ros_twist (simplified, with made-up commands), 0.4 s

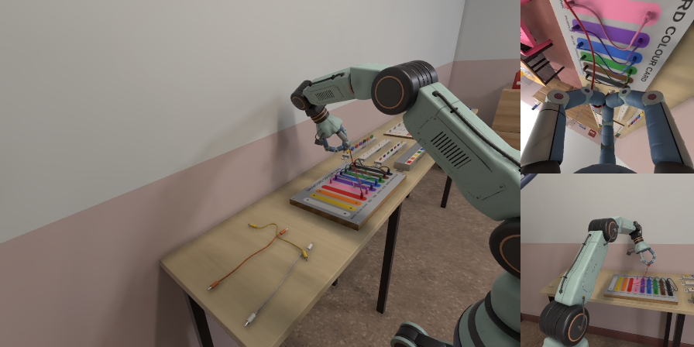R 488 -270 138, -38 -43 -82, 88 -45 -17, 4, tips 0 -11 133, 6 3 130, -10 7 133. Base. Camera 53 584 495, 66 -62 -42, -72 -69 -9

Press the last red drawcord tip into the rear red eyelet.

twist: {linear: {x: 0.031, y: 0.180, z: -0.120}, angular: {x: -0.06, y: 0.12, z: 0.02}}
gripper: {position: 0.000}
thumb: {thumb_x: 0.000, thumb_y: -0.005, thumb_z: 0.005}
index: {index_x: 0.006, index_y: 0.004, index_z: 0.006}
middle: {middle_x: -0.005, middle_y: 0.003, middle_z: 0.008}
cmd_vel: {linear: {x: 0.000, y: 0.000}, angular: {z: 0.000}}
